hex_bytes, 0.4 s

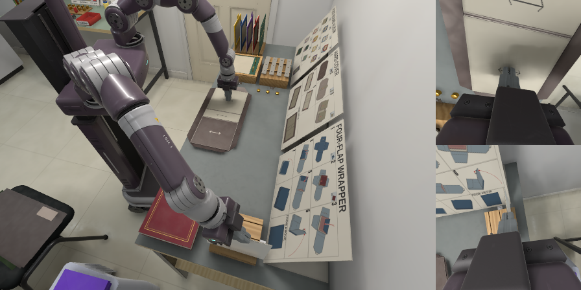R 43 583 161, 54 83 -15, -29 1 -96, 1. L 29 762 904, 3 100 0, -96 2 28, 2. Base. Camera 1604, -3 79 61, 100 3 0

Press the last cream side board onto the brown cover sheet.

87D483693A1981095BFFFA5F87B5C68398167FED1A800800800
